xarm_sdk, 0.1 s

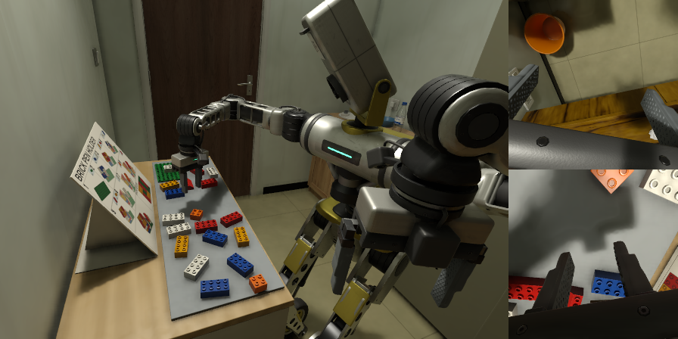R 363 -358 879, 0 -1 -100, 97 22 0, 43. L 400 300 1075, 0 0 -100, -75 66 0, 110. Base. Camera 677 380 1331, -55 -71 -43, -81 59 6
right.set_servo_cartesian([363.3, -357.5, 878.6, 179.9, 0.4, 102.9])
right.set_gripper_position(335)
left.set_servo_cartesian([399.5, 299.8, 1075.4, 179.8, -0.2, -131.7])
left.set_gripper_position(850)
base.move(0.0, 0.0, 0.0)

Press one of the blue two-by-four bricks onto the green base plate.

right.set_servo_cartesian([368.7, -308.7, 876.7, 180.0, 0.2, 107.6])
left.set_servo_cartesian([399.5, 299.5, 1075.3, 179.8, -0.2, -131.7])
